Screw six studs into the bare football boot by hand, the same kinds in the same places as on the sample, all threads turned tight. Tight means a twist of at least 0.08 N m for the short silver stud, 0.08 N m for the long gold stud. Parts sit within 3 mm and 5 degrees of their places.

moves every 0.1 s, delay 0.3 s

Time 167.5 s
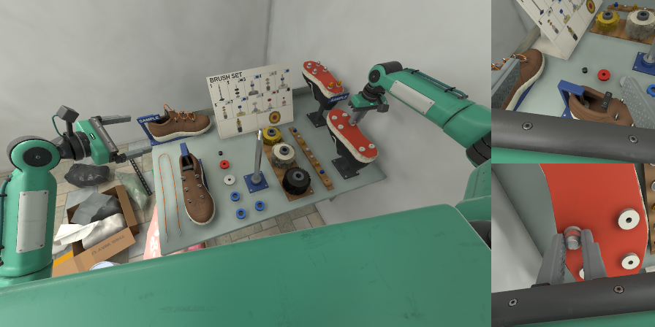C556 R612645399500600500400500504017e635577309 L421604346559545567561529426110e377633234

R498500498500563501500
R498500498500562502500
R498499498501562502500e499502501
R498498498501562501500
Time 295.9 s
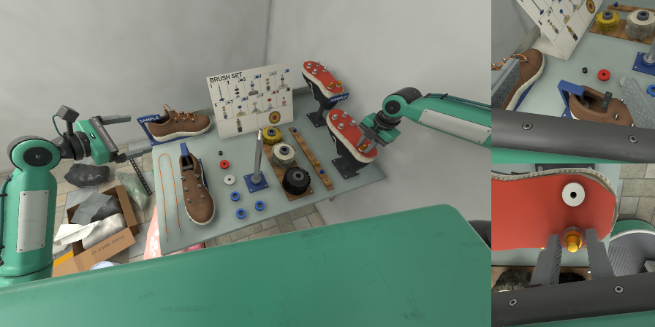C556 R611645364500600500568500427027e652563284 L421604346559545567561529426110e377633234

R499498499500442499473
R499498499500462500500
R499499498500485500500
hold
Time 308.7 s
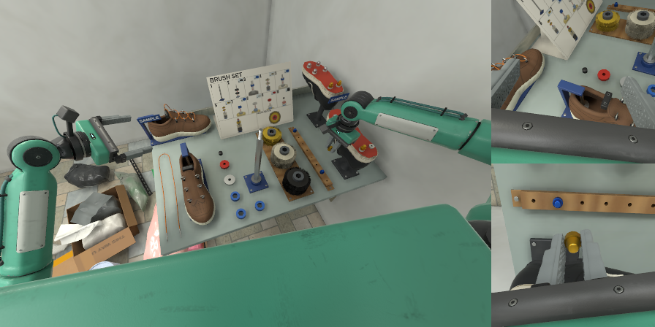C556 R583646366500600500431500572017e645570297 L421604346560545567561529426110e377633234

R521491493499443499500e508490487
R524496494500442499500e508489486
R525499495500442499500
R524499495500443499500
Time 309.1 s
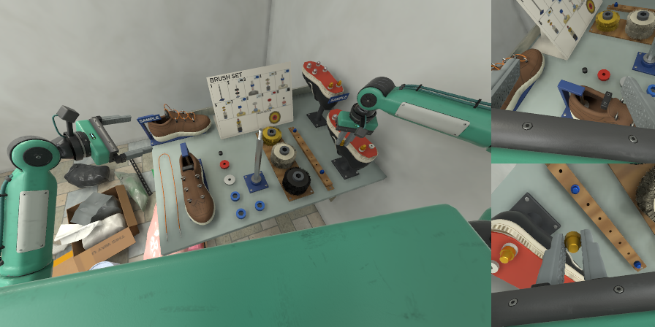C556 R589636363500600500400500499017e649565291 L421604346560545567561529426110e377633234

R524499498500443499500
R523499501500443499500
R522499504500443499500
R520499506501443499500
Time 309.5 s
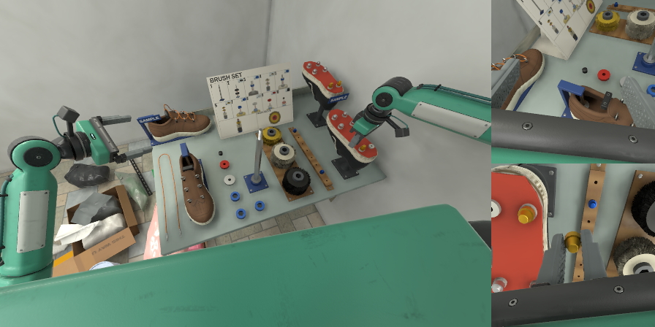C556 R599636361500600500433500426017e652562285 L421604346559545567561529426110e377633234

R520499506501443499500
R521499506500442499500
R521498506500442499500
R520499506500443499500
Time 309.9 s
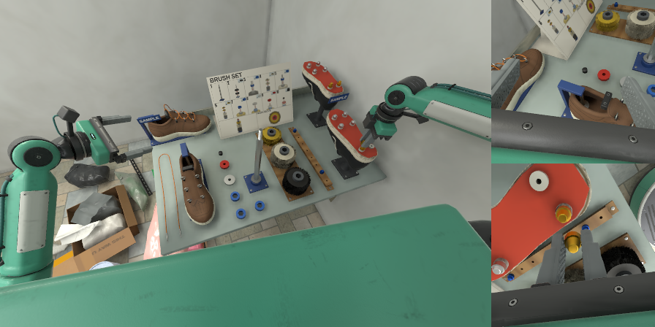C556 R608636364500600500509500400017e653561283 L421604346559545567561529426110e377633234

R517499505501443499500
R514500504501443499500e500497502
R510501503500442499500
R507501502500446499500
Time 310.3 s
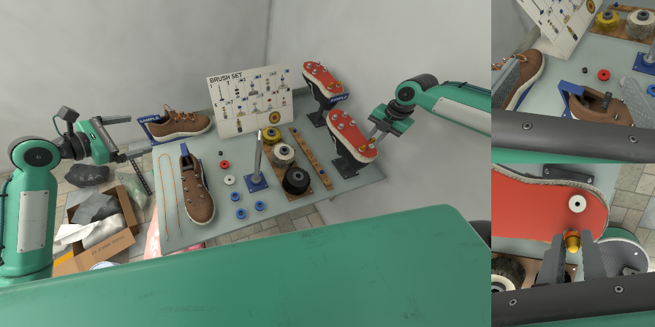C556 R617636367500600500579500439017e653561282 L421604346559545567561529426110e377633234

R503502500500465499500
hold
R499499499500498500500
hold
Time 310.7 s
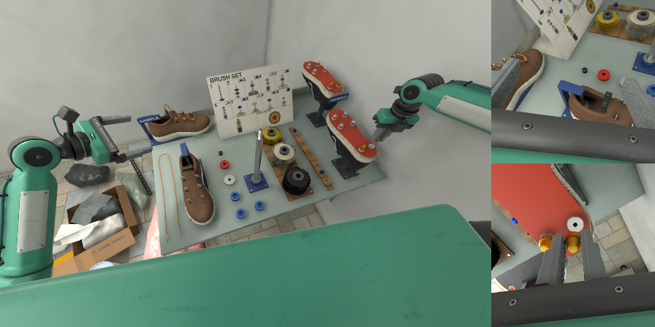C556 R621637368500600500599500512017e653560282 L421604346559545567561529426110e377633234

hold
R499505498
R499511498
R499513498
R500511499
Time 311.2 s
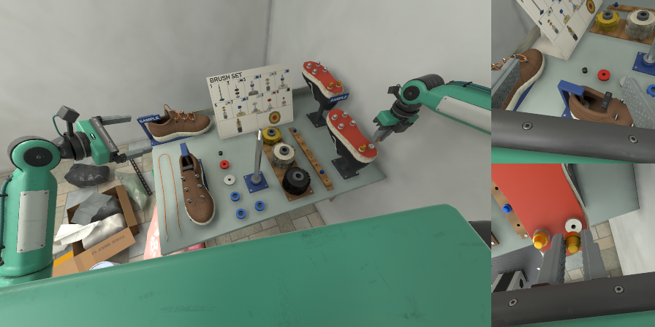C556 R621637368500600500599500517017e653560282 L421604346559545567561529426110e377633234

R500508499
R499505499
R499503499
R499503499
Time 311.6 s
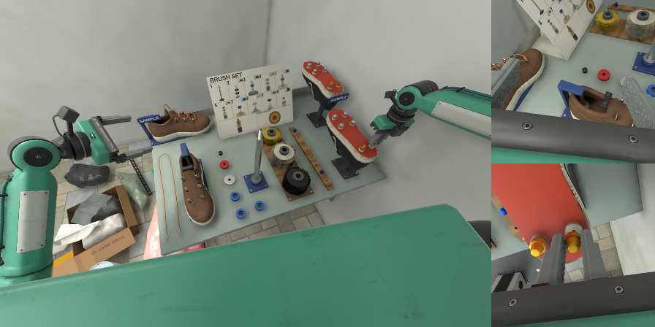C556 R621643368500600500599500517017e653562283 L421604346559545567561529426110e377633234

hold
hold
R499500498500524500500
R499500498500549501500
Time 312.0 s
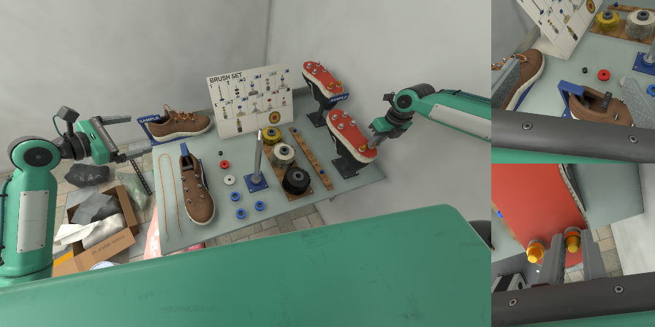C556 R621645368500600500599500517017e653562284 L421604346559545567561529426110e377633234

R499500498500562501500
R500500498500563501500
R500500498500563501500
R500500498500563501500e500498501
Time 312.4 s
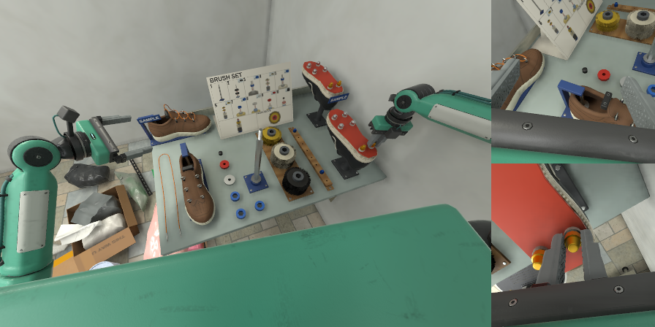C556 R622645368500600500596500473017e653562284 L421604346559545567561529426110e377633234

R499500498501563501500
R499500498501563501500
R499499498500562501500
R499499498500562501500
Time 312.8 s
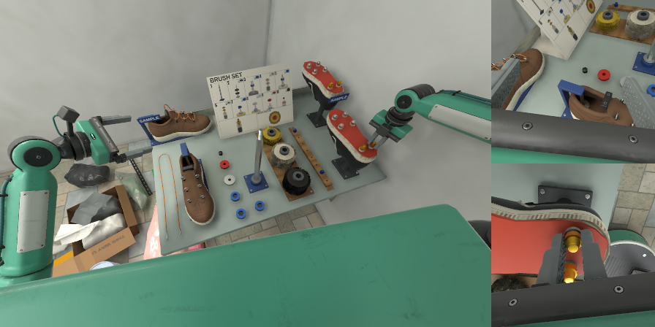C556 R622645368500600500539500408017e653562284 L421604346559545567561529426110e377633234

R499499498500562501500
R499499498500562501500
R499499498500563501500
R499499498500563501500e499500503
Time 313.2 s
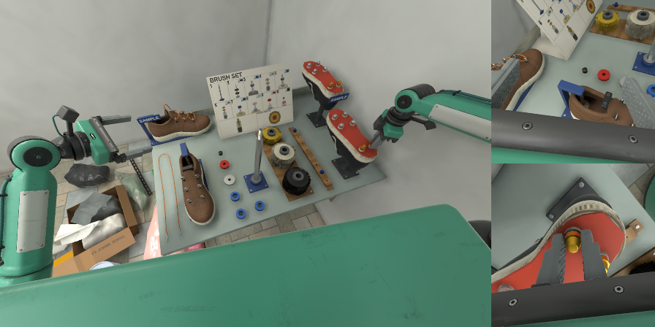C556 R622645368500600500452500412017e653562283 L421604346559545567561529426110e377633234

R499500498500562501500
R499499498500562501500
R499499498500562501500
R498499498500562501500
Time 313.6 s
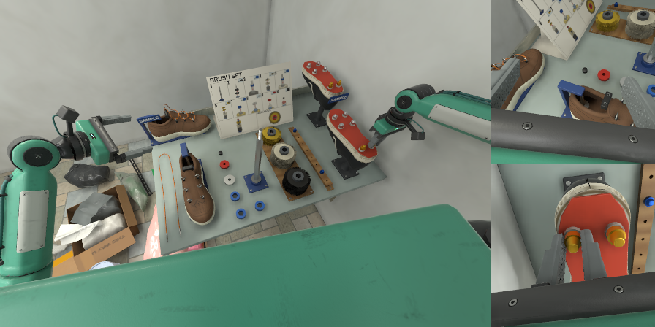C556 R622645368500600500401500483017e653562283 L421604346559545567561529426110e377633234

R498499499500563501500
R499499499501563501500e499499503
R499499499501562501500
R499498499501562501500
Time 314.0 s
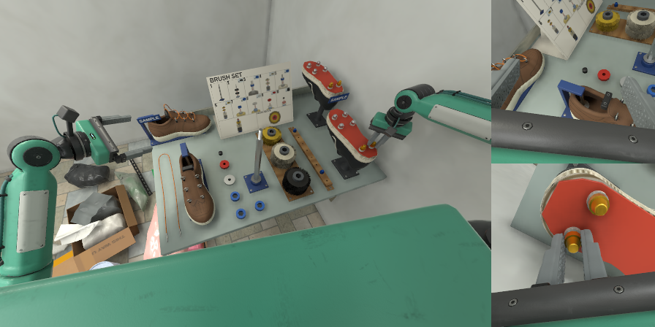C556 R621645368501600500425501566017e653563283 L421604346559545567561529426110e377633234

R499497499501562501500
R499496499501562501500
R499496499501562501500
R499496499501558501500
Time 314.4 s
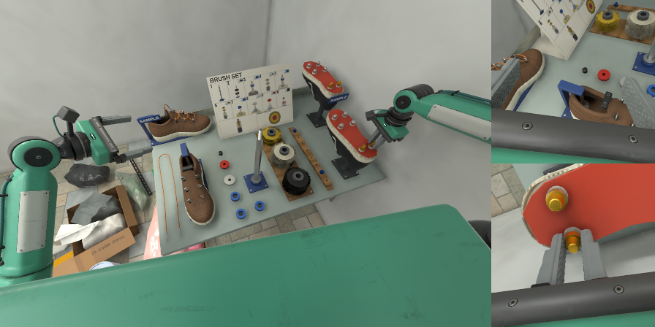C556 R621645368501600499505500600017e653563284 L421604346559545567561529426110e377633234

R499496499501538500500
R499496499501515500500
hold
hold
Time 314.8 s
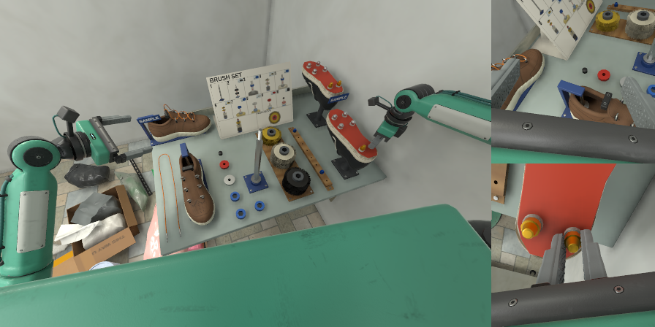C556 R621645368500600500577500563017e652563283 L421604346559545567561529426110e377633234

R499496499500500500510
hold
hold
hold
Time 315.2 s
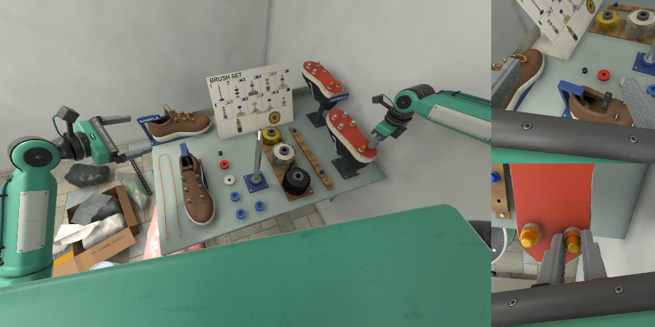C556 R621645368500600500581500559017e652563283 L421604346559545567561529426110e377633234

R500500498500487499500
R500501498500463499500e500498501
R499501498500445499500
R499500499500438500500
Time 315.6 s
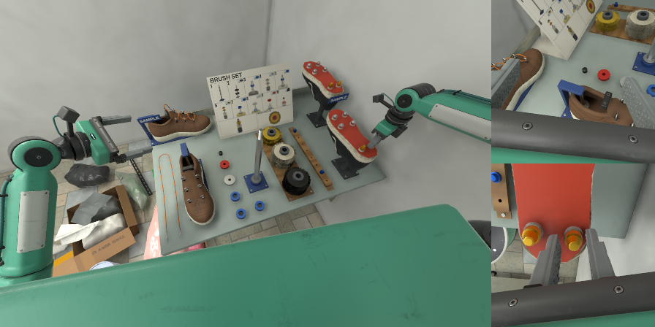C556 R621644368500600500580500560027e653563283 L421604346559545567561529426110e377633234

R499499498500438499500
R500499499500438499500
R500499499500438499500
R499499499500437499500
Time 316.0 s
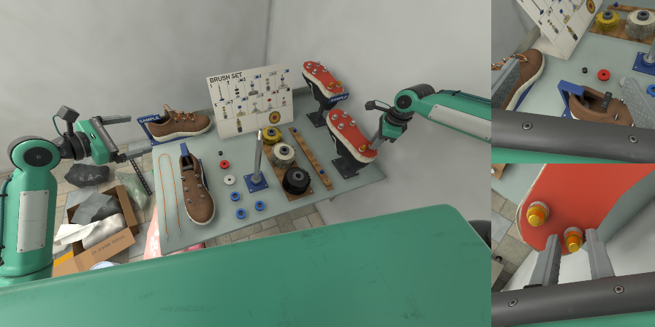C556 R621645368500600500515500599027e653563283 L421604346559545567561529426110e377633234

R499498499500437499500e500498501
R499498498500438499500
R499498499500438499500
R499499499500438499500
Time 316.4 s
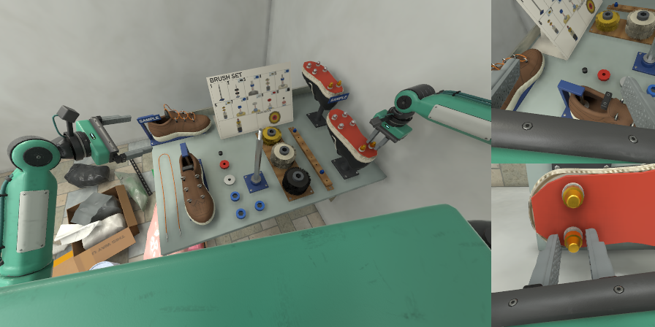C556 R621645368500600500432500574027e653562283 L421604346559545567561529426110e377633234

R500499499500438499500
R500499499500438499500
R499499498500437499500
R499499499500437499500e499498503
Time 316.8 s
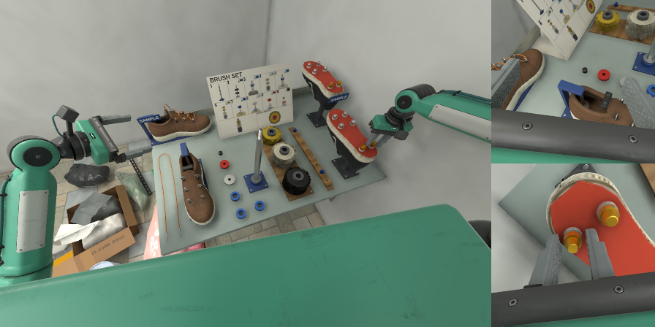C556 R621645368500600501400500493027e653562283 L421604346559545567561529426110e377633234

R499498499500438499500
R499498499500438499500
R499499498500438499500
R499499499500438499500
